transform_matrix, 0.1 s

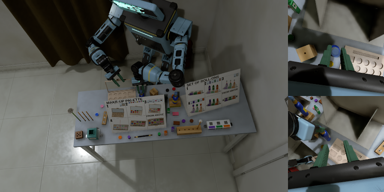R 494 0 237, 11 67 -74, 98 -17 -1, 40. L 445 138 145, 36 28 -89, 60 -80 0, 24. Base. Camera 1063 657 1605, -36 -29 -89, -51 86 -7
right matrix: 0.133 0.985 0.113 0.494 0.726 -0.174 0.665 0.000 0.675 -0.006 -0.738 0.237; gripper: 0.040
left matrix: 0.710 0.603 0.364 0.445 0.537 -0.798 0.275 0.138 0.456 0.000 -0.890 0.145; gripper: 0.024
base: 0.000 0.000 0.000

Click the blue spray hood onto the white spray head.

right matrix: 0.133 0.985 0.113 0.494 0.725 -0.175 0.666 0.000 0.675 -0.006 -0.737 0.237
left matrix: 0.758 0.524 0.389 0.445 0.466 -0.852 0.239 0.137 0.456 0.000 -0.890 0.143; gripper: 0.000
